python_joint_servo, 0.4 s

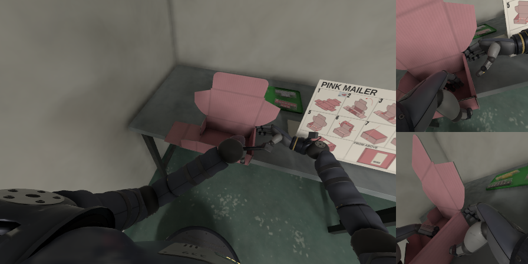R joints 33 29 -33 64 118 -58 -17, 585 -113 50, -29 88 -36, 93 35 10, 79, tips 15 -1 124, 21 94 125, 4 93 125, -12 92 122, -27 92 108. L joints 21 1 -46 107 -6 -85 63, 491 -65 33, 6 -33 -94, -99 -15 -1, 59, tips 16 -11 124, 20 -84 126, 4 -85 125, -13 -83 122, -28 -84 109. Torso joints 659. Base. Head 16 51. Camera 124 21 585, 60 18 -78, 28 -96 0
right.servo_j([0.578, 0.513, -0.568, 1.122, 2.061, -1.007, -0.289])
right.gripper.move(0.079)
right.move_thumb(0.015, -0.001, 0.124)
right.move_index(0.021, 0.094, 0.125)
right.move_middle(0.004, 0.093, 0.125)
right.move_ring(-0.012, 0.092, 0.122)
right.move_little(-0.027, 0.092, 0.108)
left.servo_j([0.366, 0.020, -0.806, 1.859, -0.108, -1.481, 1.100])
left.gripper.move(0.059)
left.move_thumb(0.016, -0.011, 0.124)
left.move_index(0.020, -0.084, 0.126)
left.move_middle(0.004, -0.085, 0.125)
left.move_ring(-0.013, -0.083, 0.122)
left.move_little(-0.028, -0.084, 0.109)
torso.move(0.659)
base.move(0.000, 0.000, 0.000)
head.move(0.287, 0.889)

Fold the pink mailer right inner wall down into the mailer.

right.servo_j([0.562, 0.814, -0.676, 1.506, 1.873, -0.815, 0.043])
right.gripper.move(0.064)
right.move_thumb(0.015, 0.010, 0.124)
right.move_index(0.021, 0.086, 0.125)
right.move_middle(0.004, 0.088, 0.125)
right.move_ring(-0.012, 0.090, 0.122)
right.move_little(-0.027, 0.092, 0.109)
left.servo_j([0.493, 0.278, -0.832, 2.106, 0.112, -1.580, 1.216])
left.gripper.move(0.044)
left.move_thumb(0.015, -0.013, 0.124)
left.move_index(0.021, -0.080, 0.125)
left.move_middle(0.004, -0.081, 0.125)
left.move_ring(-0.013, -0.081, 0.122)
left.move_little(-0.028, -0.083, 0.109)
head.move(0.286, 0.889)
